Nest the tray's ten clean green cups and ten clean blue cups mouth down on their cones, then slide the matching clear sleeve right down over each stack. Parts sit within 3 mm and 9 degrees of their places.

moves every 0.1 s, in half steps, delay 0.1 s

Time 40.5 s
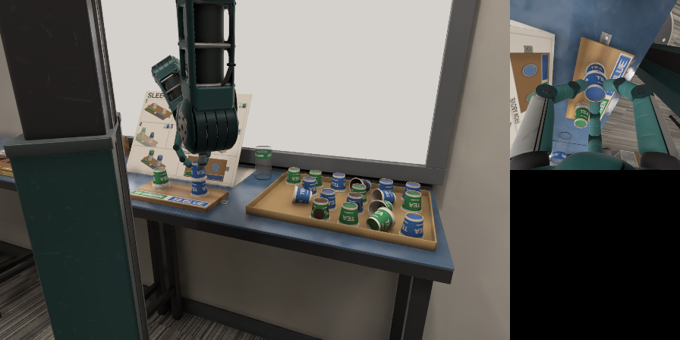C519 R461566458500600500442500419030t500476652i520512652m481511652e479527387

R500538500
R500528500
R499518498t500502499i498498499m502498499
R499512498t500500501i499500500m501500500
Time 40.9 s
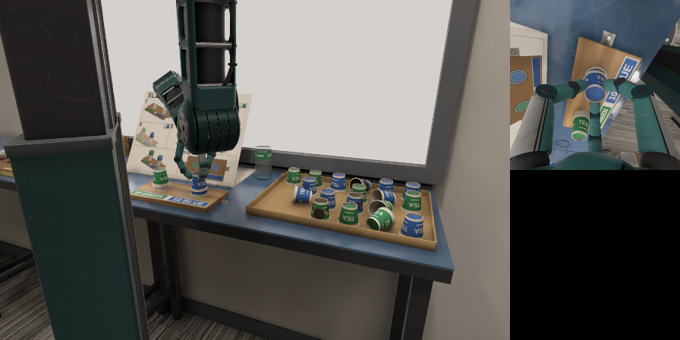C519 R461574458500600500442500419030t500477652i521512652m480511652e480527386

Rt500499500i501500500m499500500
Rt500499500m499501500
Rt500498500i501501500m499501500
Rt500497500i502501500m498501500
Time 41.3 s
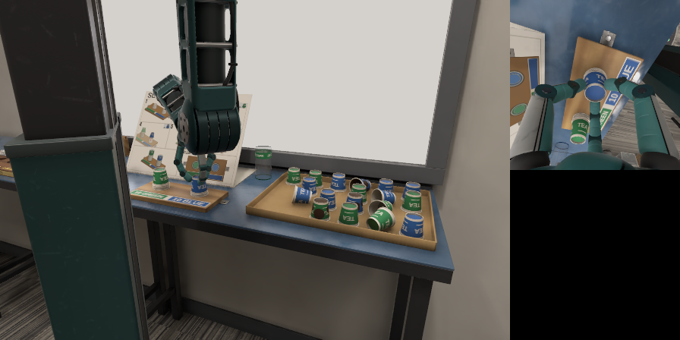C519 R460576458500600500442500419035t500474653i522513652m478513652e480528385

Rt500495500i505503500m495503500
hold
Rt500497500i503502500
R501494502
R500472500
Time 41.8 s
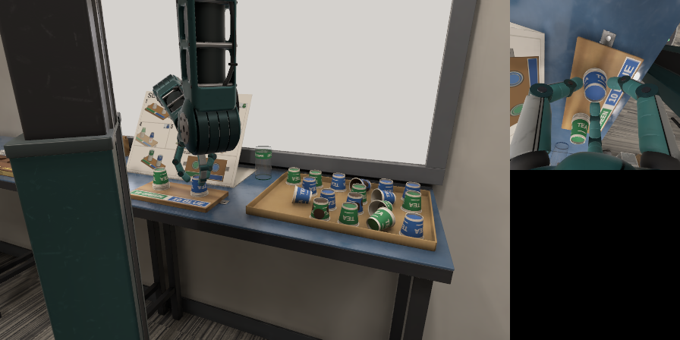C519 R460576458500600500442500419045t500469653i527516652m474515652e480528385

R509456504500502500500
R537456515500508500500
R566468527500516500500
R587486536500522500500
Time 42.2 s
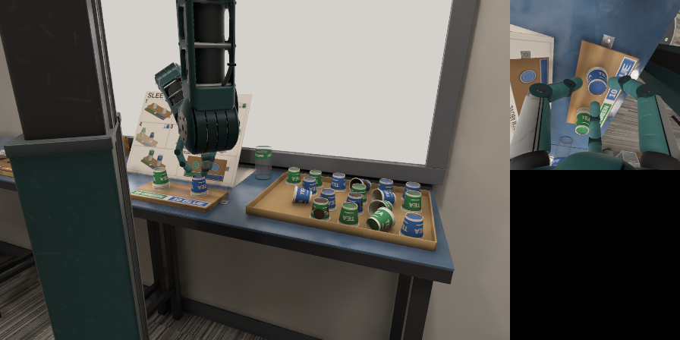C519 R464568459500600501440500420046t500469653i527516652m473515652e480527387

R597500539499524498500
R603508541499524498500
R603510541499524498500
R603510541501522497500
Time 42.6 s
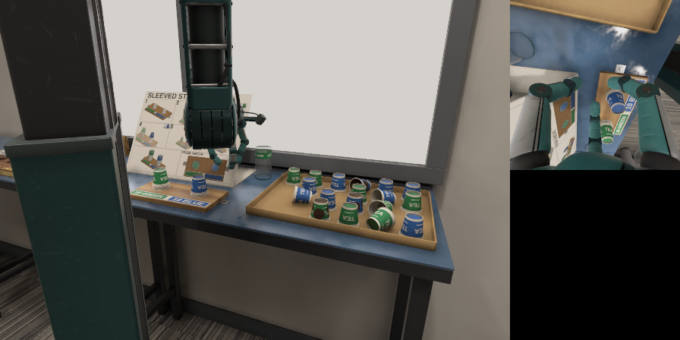C519 R484567467499600500427499432046t500469653i527516652m473515652e480527392

R601510542502520499500
R603512541502520499500
R603512541501520497500
R600512540501518497500
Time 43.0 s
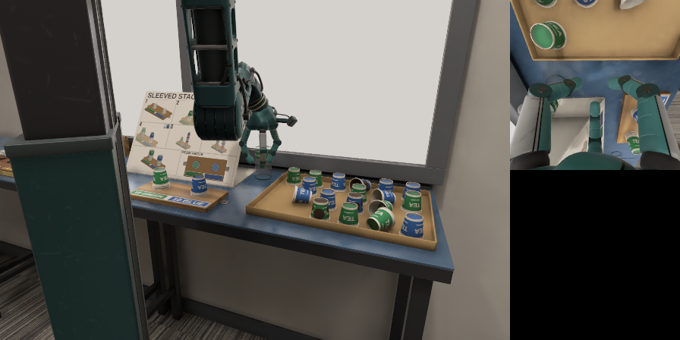C519 R506569476499600500417499444046t500469653i527516652m473515652e484525402

R592510538501516497500
R572512530502512499500
R547510521502508499500
R523506510
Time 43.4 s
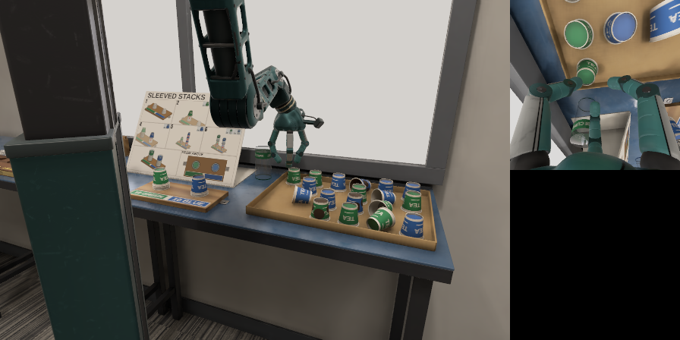C519 R526572484499600500411499454046t500469653i527516652m473515652e491522413

hold
hold
hold
hold
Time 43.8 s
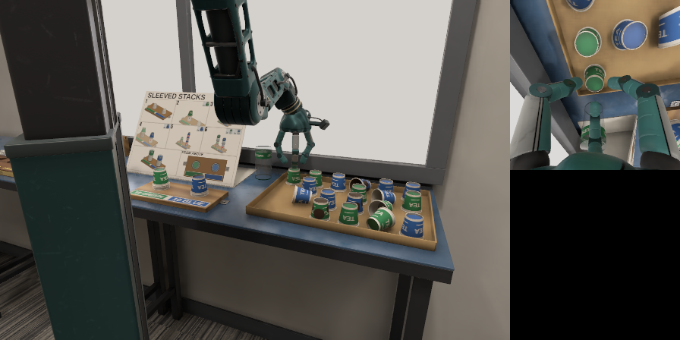C519 R529573485500600500410500456046t500469653i527516652m473515652e492521415

R499514498
R501528497t500502500i498499500m501499500
R501532497t500504499i497498499m504498499
R499526498t500502500i499499500m502499500
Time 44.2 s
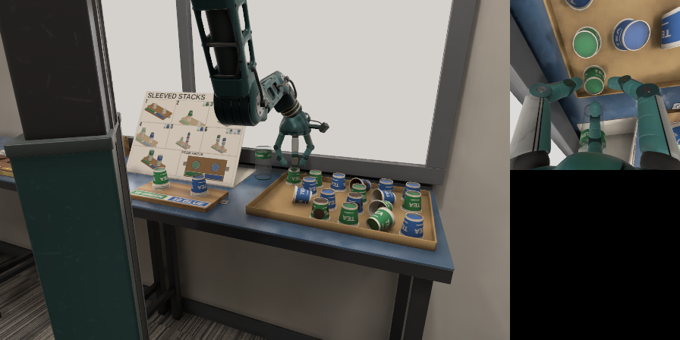C519 R529576485500600500410500456045t500469653i527516652m473515652e492521415

R499516498t500505500i497498500m504498500
R500506500i497498501m503498501
R500502500t500505500m504498500
R500498500t500504500i496498500m504498500
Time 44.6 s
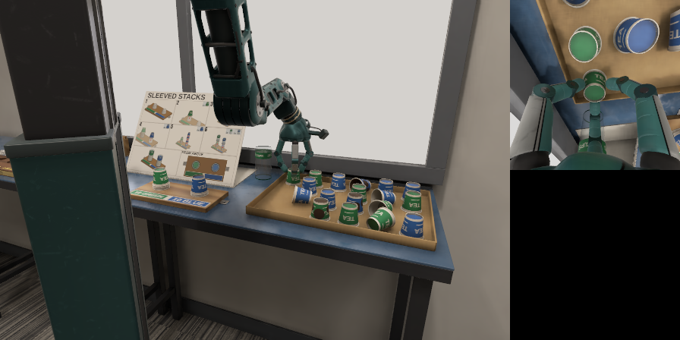C519 R529579485500600500410500456036t500474652i524514652m477513652e492521414

R500478500t500501500i498499500m501499500
R498450501t500503499i495497498m505497498
R493422499500498500500t500505497i493496496m508496496
R482410496500496500500i493496497
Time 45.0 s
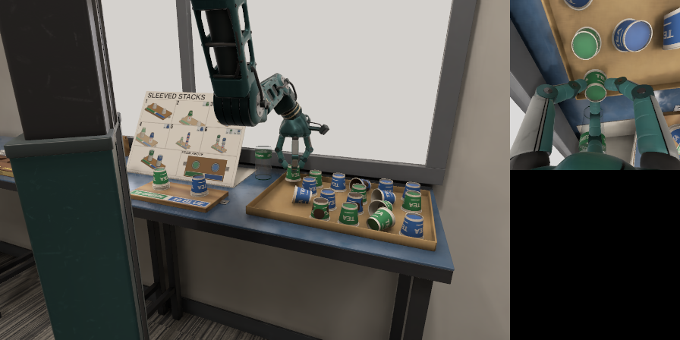C519 R529574485500600501410500456033t500476653i522513653m479512653e492521414

R453420493498490501500t500506498i493496497m508496497
R425438490498484501500
R405466487498478501500
R397490484498476501500
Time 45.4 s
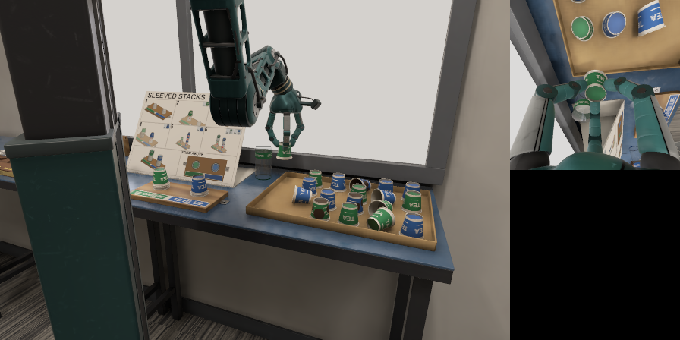C519 R519557484500600501414501450031t500477652i521512652m480512652e489522414

R394502483498474501500
R392504484500474500500
R393506486500472500500
R395508485498472501500
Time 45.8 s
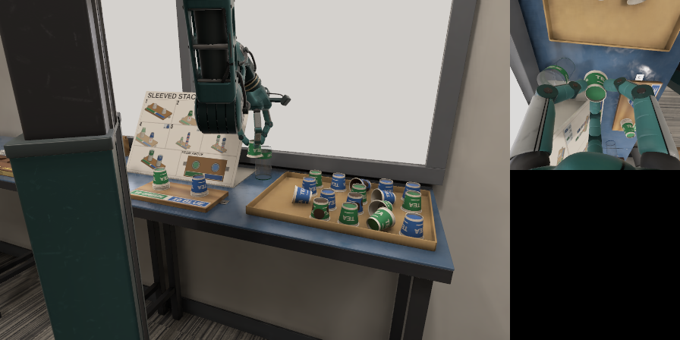C519 R496556480501600501425501434030t500477652i521512652m480511652e482524407

R394506483499472503500
R394506483499472503500
R393506486499472503500
R393506486498472501500
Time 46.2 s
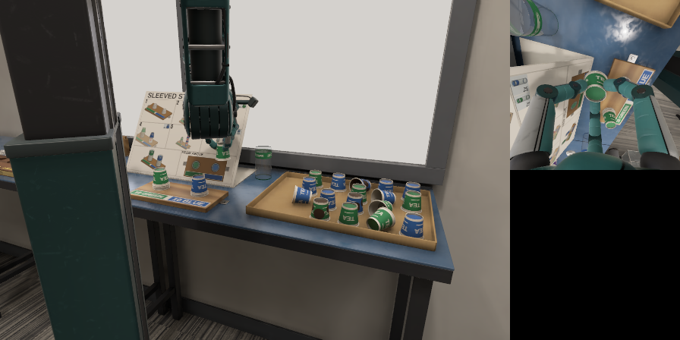C519 R473558477501600500440501420030t500477652i521512652m480511652e477525403

R393504486500472500500
R395504485501474502500
R397506484499474503500
R400508485499474503500
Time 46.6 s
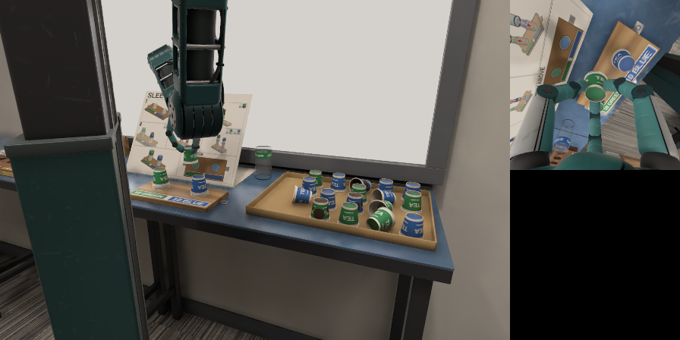C519 R450559473501600500458501409029t500477652i521512652m481511652e471525403

R417508489501478502500
R442508492501486502500
R470506495498492501500
hold
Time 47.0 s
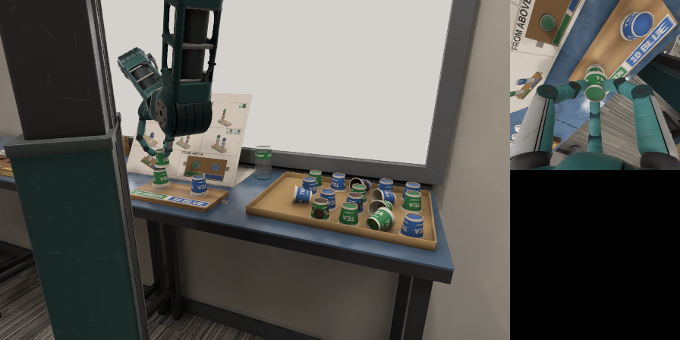C519 R432561471501600501473501404029t500477652i521512652m481511652e465524404

R500500500501500502500t500506498i495496498m505496498
Ri495496498m505496498
Ri495496498m505496498
R500502500i495495498m505496498
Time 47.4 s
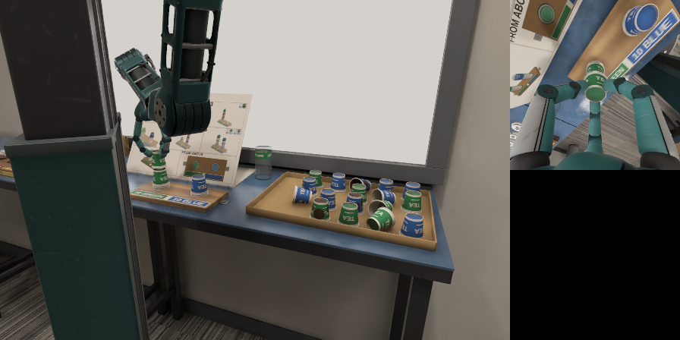C519 R431561470500600500474500403029t500478652i521512652m481511652e465523404

R500518500503500501500i495495498m505496498
R502536499505500502500i495495498m505496498
R502544499504500500500i495495498m505496498
R502542499i495495498m505496498
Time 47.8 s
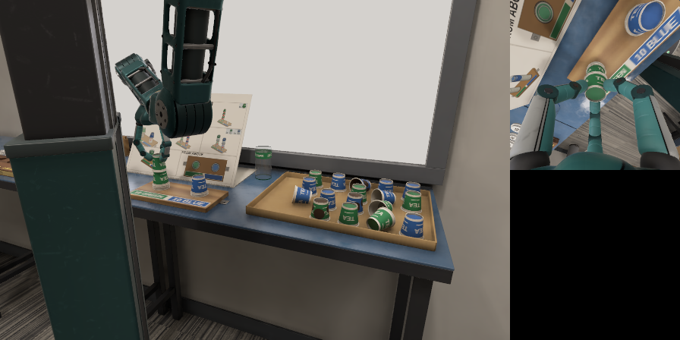C519 R431565471500600502474502403029t500478652i521512652m480511652e466524402

R500532500i495495498m505496498
R500522500t500504498i496496498m504497498
R500514500t500501499i498499499m502499499
R500508500t500499500i500500499m500500499
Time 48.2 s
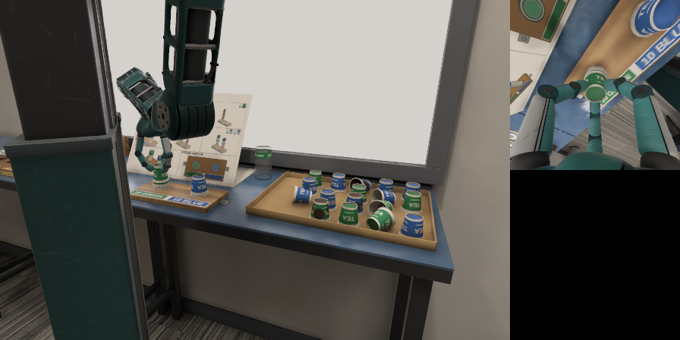C519 R431572471500600503474503403030t500478652i521512652m480512652e467525401

Rt500499500i501500500m499500500
Rt500499500i501501500m499501500
Rt500498500i502501500m499501500
Rt500494500i505503500m495503500
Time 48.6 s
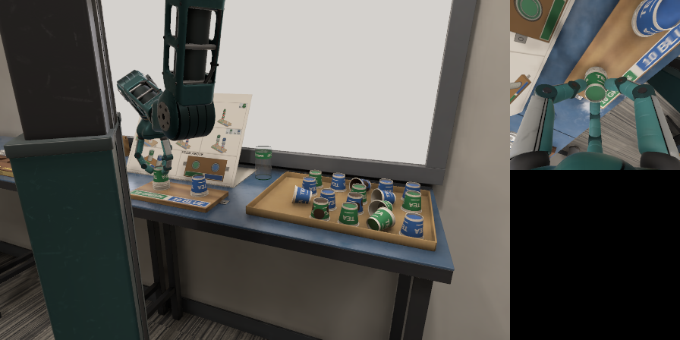C519 R431573471500600503474503403034t500476652i523513652m478513652e467525401

Rt500494500i505503500m495503500
Rt500495500i503502500
hold
R500486500
